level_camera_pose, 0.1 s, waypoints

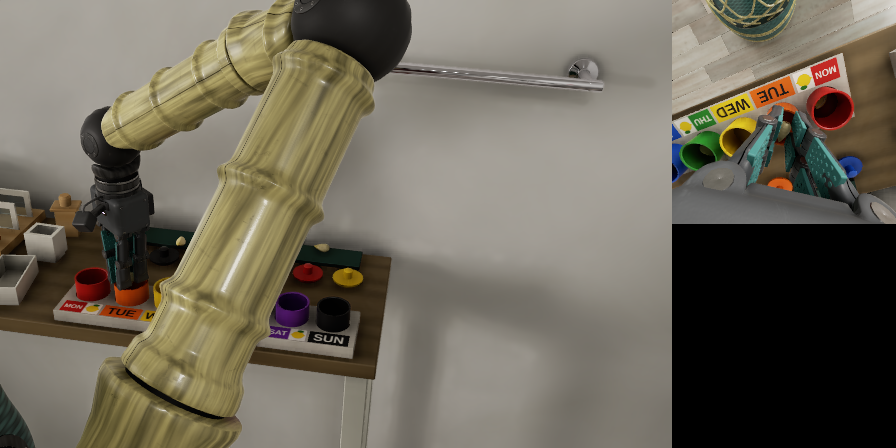R -300 644 966, 0 100 1, -70 -1 72, 15. Camera 714, 2 49 87, 100 -5 0
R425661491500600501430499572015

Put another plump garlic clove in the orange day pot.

R425661492500600500431500572012
